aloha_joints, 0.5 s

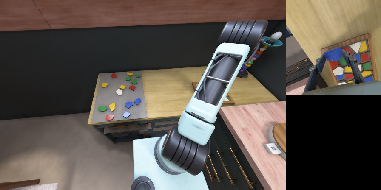R joints 35 50 -17 87 19 45 42, 418 -407 892, 1 0 -100, 98 -20 1, 65. Torso joints 414. Base. Head -6 54. Camera -8 127 1541, 58 -6 -81, -10 -100 0
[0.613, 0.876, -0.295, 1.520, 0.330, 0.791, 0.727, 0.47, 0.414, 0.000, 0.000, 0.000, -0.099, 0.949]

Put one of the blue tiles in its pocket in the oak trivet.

[0.625, 0.906, -0.303, 1.498, 0.341, 0.781, 0.746, 0.41, 0.414, 0.000, 0.000, 0.000, -0.101, 0.946]
